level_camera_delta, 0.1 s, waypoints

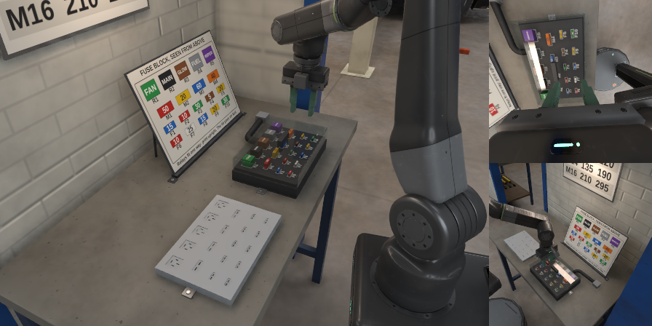R 153 478 931, -1 100 1, 90 1 -44, 40. Base. Camera 653, 0 58 82, 100 1 0

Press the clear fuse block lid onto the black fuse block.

R502498499499500500500 B500500500
